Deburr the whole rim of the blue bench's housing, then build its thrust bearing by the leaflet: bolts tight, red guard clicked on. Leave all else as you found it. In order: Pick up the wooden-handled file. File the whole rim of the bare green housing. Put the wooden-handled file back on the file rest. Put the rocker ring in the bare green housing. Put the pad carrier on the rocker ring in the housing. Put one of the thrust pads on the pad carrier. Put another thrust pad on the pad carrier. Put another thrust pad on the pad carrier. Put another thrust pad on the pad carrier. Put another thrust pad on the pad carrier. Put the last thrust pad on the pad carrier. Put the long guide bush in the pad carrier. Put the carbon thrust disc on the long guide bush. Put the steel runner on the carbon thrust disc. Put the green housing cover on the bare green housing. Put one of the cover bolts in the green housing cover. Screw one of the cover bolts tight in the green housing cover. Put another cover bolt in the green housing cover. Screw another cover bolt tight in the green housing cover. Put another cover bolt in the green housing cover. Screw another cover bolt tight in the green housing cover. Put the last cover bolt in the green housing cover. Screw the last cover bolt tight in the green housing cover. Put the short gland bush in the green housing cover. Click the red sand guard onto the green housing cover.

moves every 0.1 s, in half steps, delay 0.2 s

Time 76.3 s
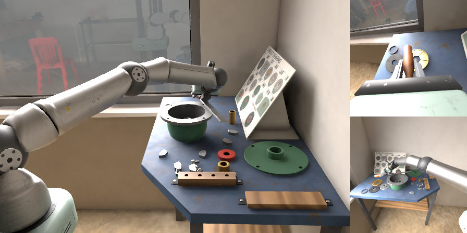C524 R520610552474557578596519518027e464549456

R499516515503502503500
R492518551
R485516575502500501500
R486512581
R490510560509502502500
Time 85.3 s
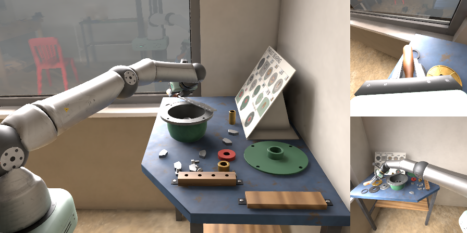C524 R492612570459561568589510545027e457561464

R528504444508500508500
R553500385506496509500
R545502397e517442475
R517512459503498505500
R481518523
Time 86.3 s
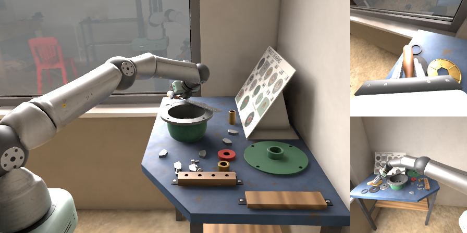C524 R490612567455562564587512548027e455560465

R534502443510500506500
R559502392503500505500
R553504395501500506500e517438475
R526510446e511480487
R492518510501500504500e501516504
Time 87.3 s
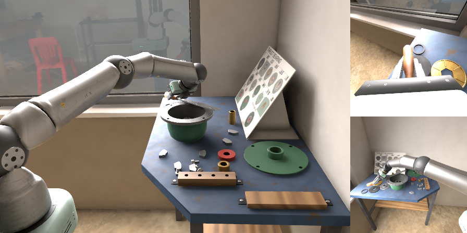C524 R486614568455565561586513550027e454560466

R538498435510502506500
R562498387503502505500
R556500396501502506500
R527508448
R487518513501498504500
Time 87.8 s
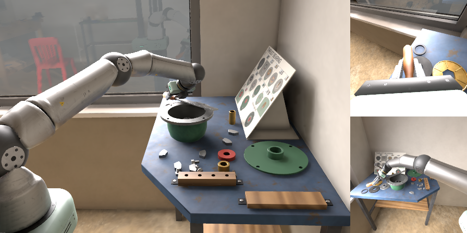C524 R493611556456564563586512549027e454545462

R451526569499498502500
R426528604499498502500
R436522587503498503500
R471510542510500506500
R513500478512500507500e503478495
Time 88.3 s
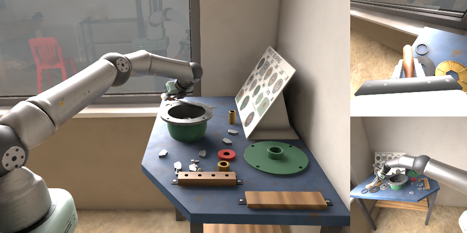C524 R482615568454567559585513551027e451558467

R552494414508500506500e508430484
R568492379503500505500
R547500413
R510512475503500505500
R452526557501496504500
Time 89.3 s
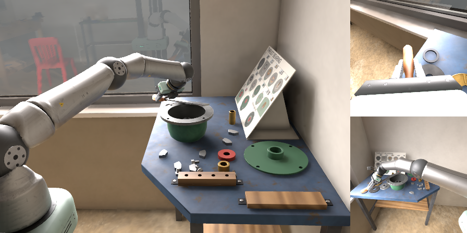C524 R475616569451567556581512557027e448555468

R565492394504496507500
R520506464
R449524553501498504500
R397534611500496502500
R413528591503496503500
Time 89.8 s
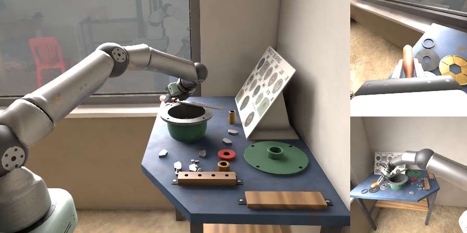C524 R485612553449566555579512560027e450546465

R473510525510500508500
R547492439508500508500
R589488380506498507500
R575492400e534460469
R524506463503500505500
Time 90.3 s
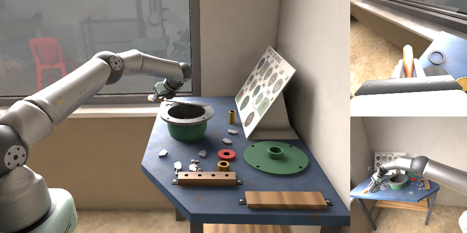C524 R477614559447567552577511563027e449545465

R446526550499498502500
R391536606498496500500
R411530585503498503500
R473510525510500508500
R550492441
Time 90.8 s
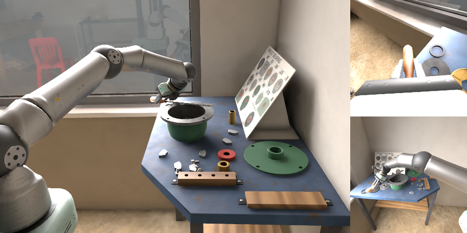C524 R469616564446568550575511565027e443550470

R594484383506498507500
R575490402e540470470
R523506466
R441526547499496504500
R387536597499494502500
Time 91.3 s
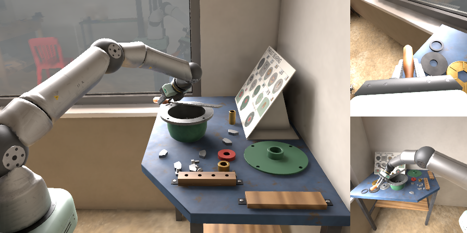C524 R481612548446567551574510567027e448541464

R406530580503496505500
R470510521508500508500
R552492440508498508500
R598484386504494507500
R582490404
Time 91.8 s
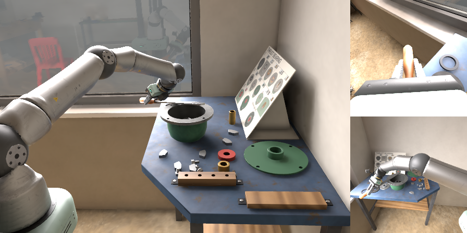C524 R465616561444568548571510570027e443544468

R527504465504498507500e520502491
R440524541501496504500e474520522
R379536588500494502500e444532540
R400530571503496503500
R472512519506500509500
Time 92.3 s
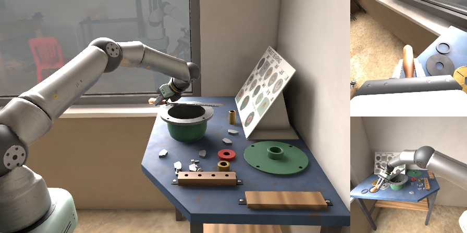C524 R469614553441568545567510573027e441543469

R557492447
R609484394504498507500
R588488411
R528504469
R439524539501498504500
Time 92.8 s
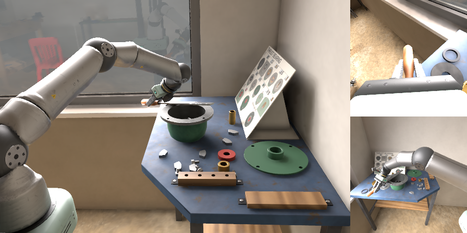C524 R474612546441568543565509575027e446539464

R376536585500496502500e442524541
R397530570503498503500e454522531
R469512518506500509500e496512507
R559492447507500511500e541494480
R612484399504498507500e567480462
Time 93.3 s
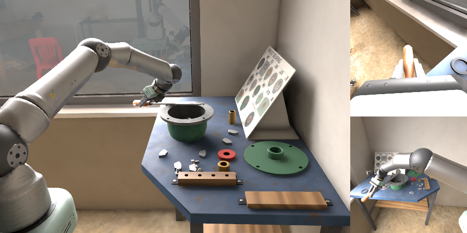C524 R456617557440568542563509577027e437541470

R593488414e558488468
R529504468
R438524535501498504500
R373536579500496502500
R396530564501498506500
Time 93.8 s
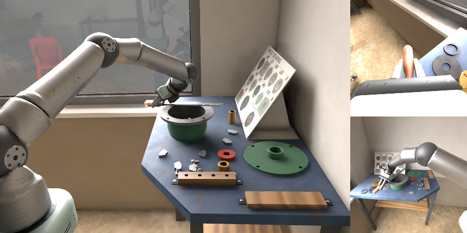C524 R471612544439568542562508578027e442537466

R462514521506500509500
R502504500
R504506499505502511500
R504506499505502511500
hold
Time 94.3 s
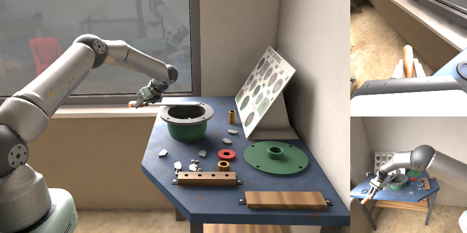C524 R453617554439568540560507580027e435538469

R508504492
R561494446504496509500e541502484
R618484398502494508500e571496469
R597488415502496510500
R531504468
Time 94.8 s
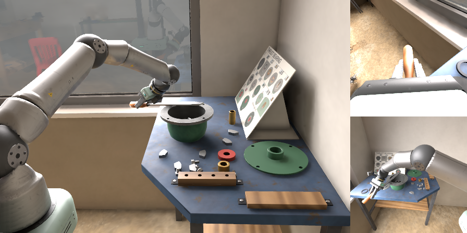C524 R462615547438569538558507581027e441536466

R435524530499496506500
R366536567499492504500
R389532553501496506500
R468512512506500509500
R563492452505498511500e544506485
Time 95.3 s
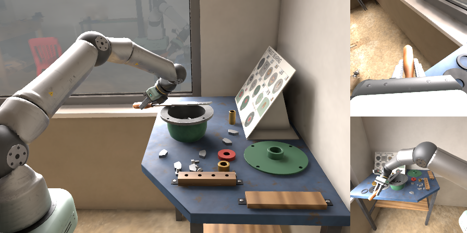C524 R451617549436569534553508584027e434536469

R620482410502494510500e576508472
R603486424502496510500
R538502468502500510500
R433524522501496506500
R361536556499492504500
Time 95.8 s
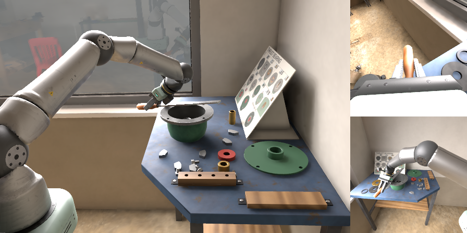C524 R468612537435568533550507586027e443535465

R387530543499496506500
R467512510505500511500
R566492458505498511500e547512489
R629482418502494508500e581516477
R605488432
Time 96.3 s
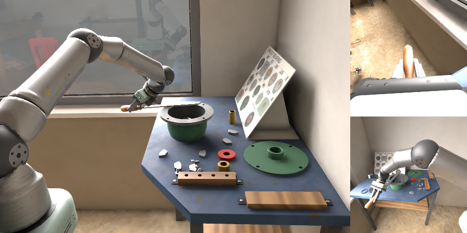C524 R449616544434569529546507588027e435534468

R533504474500498510500
R430524519499496506500
R358536544499492504500
R383530534499494506500
R466512506503498512500
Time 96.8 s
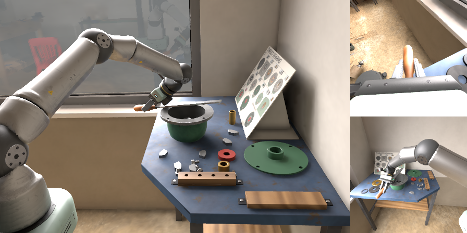C524 R455615537432569526542507591027e434532467

R569492461503498512500e547518491
R633482429502496510500e583526478
R611486441502498510500
R537504475
R430524517499498506500
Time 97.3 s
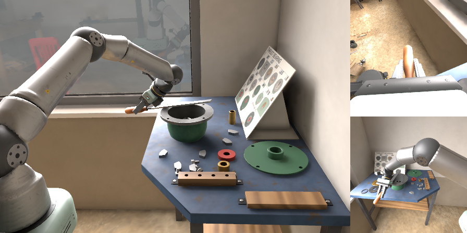C524 R462613531432569523537506593027e441533465

R355536538499496502500
R382532530501498506500
R459514510503500512500
hold
hold
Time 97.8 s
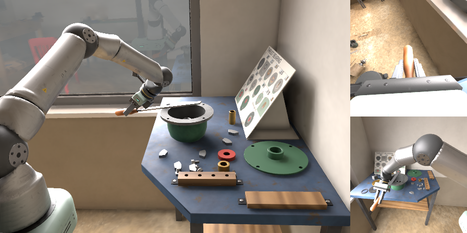C524 R442617536431569521535506593027e430530467

R501488498501500506500
R501470494498500500500
R505456478497500495500e482464486
R504448458497498495500e479452480
R506448431493496497500
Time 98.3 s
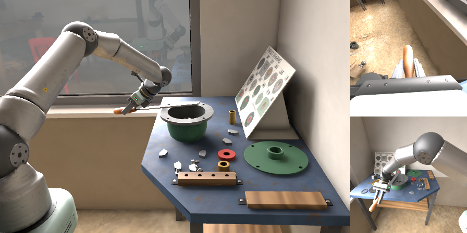C524 R442613535430569521535507593027e428526466

R513452407487494499500
R522460394481490498500
R531468390475486498500
R542476389471484499500
R547484388467482502500e514502497
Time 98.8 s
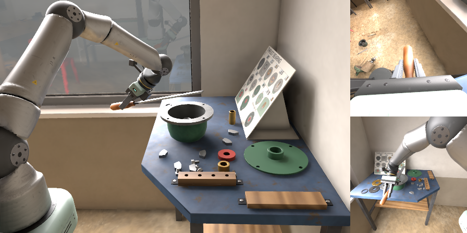C524 R446601512430571510530517594027e426512457

R554492391466482502500
R557498392464480502500
R561502393464480502500
R566506396466480502500
R569508399468480505500
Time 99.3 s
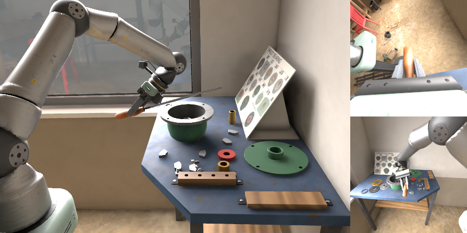C524 R459598482430567476514545588027e433515457

R570512403471482507500
R572516405477484506500
R572518407483486506500
R573522411490490509500
R574526415496494509500
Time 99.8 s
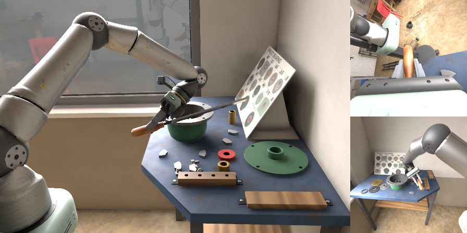C524 R478601455432553450497566575027e446525458

R575528417506498507500e564536477
R574530421516502507500
R573534425527506508500
R574536429539510507500
R569536436549516507500
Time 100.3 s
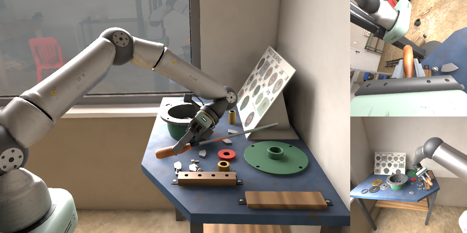C524 R497609433428549451488561578027e465535448

R565536444555520506500
R558532451557522505500
R550526459554522504500
R538520470542518502500
R524514482525512502500
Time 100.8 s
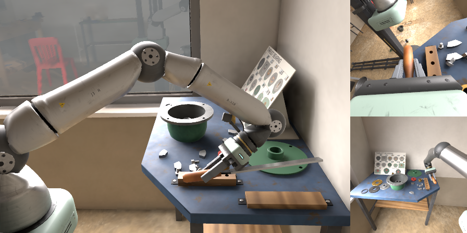C524 R515619417419557490500517599027e486541423

R512506491512506499500
hold
hold
hold
hold
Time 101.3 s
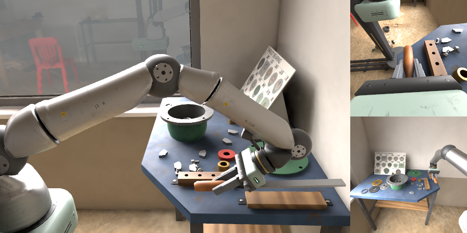C524 R520622413418556507508500600027e490543416

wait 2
R500516502
R500534502
R500538500
R500532500
R500524500
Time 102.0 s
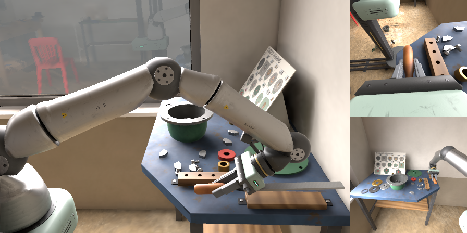C524 R520626413418556506508500600027e491547416

R502518500
R502510500
hold
hold
R500504500500500500513
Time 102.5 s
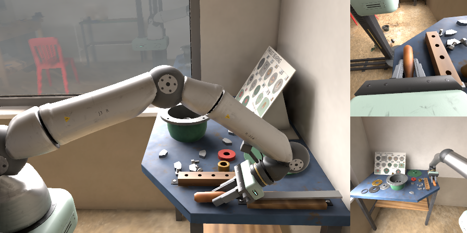C524 R520631413418556506508500600027e492550416

hold
hold
hold
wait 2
R510480500
R515460501
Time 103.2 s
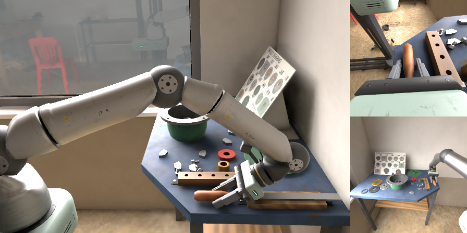C524 R520631413418557506508500600040e492550416

R499448513502498500500
R478446530505498497503
R465442551512496491500
R459442569518494488507e449414537
R461446585521494483500e443418536
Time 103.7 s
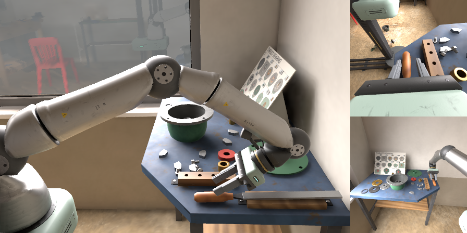C524 R518620418419558507507497600043e486537419

R468452592524492480504e445426527
R474458597527490477500
R476464600529488477504
R479468604529488475500
R482472605527486473504
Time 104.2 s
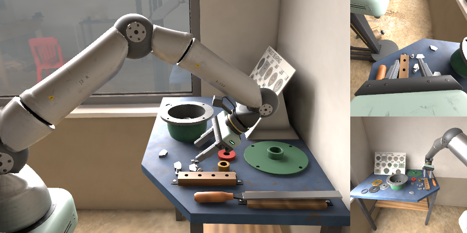C524 R509606443430570516496474596055e471517426

R482474607528486471500
R487478608528486471503
R487482608526484469500
R489486609526484469503
R489486609526484469500
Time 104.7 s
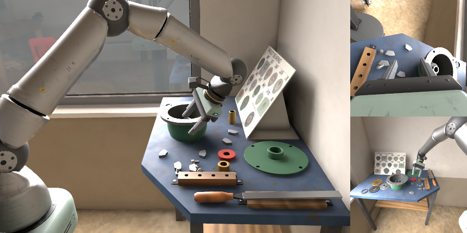C524 R504599472448581527473454584062e459508430

R489490609525484467504
R489494611523482466500
R491496611521482466503e471502532
R491498611521484466500e471506534
R489502609518484465500
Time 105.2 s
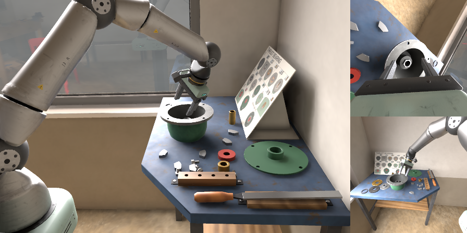C524 R501596503468586539444449566072e451506437

R491506609518484465500
R491510611516484465500
R491514609514484466500
R487518610514484464500
R487522608513484466500
